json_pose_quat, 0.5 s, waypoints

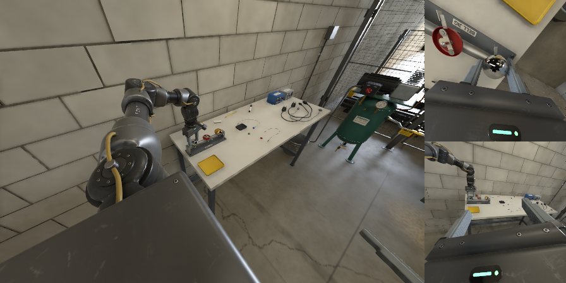R 414 -43 406, 31 95 -7, 88 -26 40, 110. L 392 679 84, 0 0 -100, -96 -29 0, 54. Camera 99 69 664, 44 61 -66, 81 -58 0
{"right": {"position": [0.414, -0.043, 0.406], "rotation": [0.278, -0.493, -0.541, -0.623], "gripper": 0.110}, "left": {"position": [0.392, 0.679, 0.084], "rotation": [0.000, -0.802, 0.597, -0.002], "gripper": 0.054}}

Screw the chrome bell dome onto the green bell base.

{"left": {"position": [0.392, 0.680, 0.084], "rotation": [0.001, -0.973, 0.233, -0.002], "gripper": 0.066}}
